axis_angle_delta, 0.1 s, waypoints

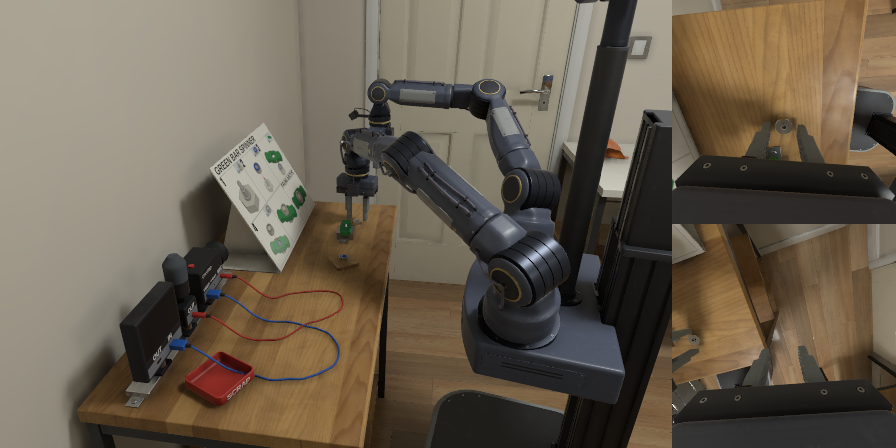R 517 -418 122, 0 0 -100, -1 -100 0, 40. L 519 -205 27, 0 0 -100, -100 -1 0, 37. Base. Camera 118 1050 631, 32 -84 -43, -94 -34 -1

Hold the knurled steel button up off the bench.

right position: 0.0 0.0 0.0; rotation: 0.76 0.17 0.62 0.3
left position: 0.1 0.0 -1.3; rotation: -0.54 -0.82 0.20 0.1
base: 0.0 0.0 0.0
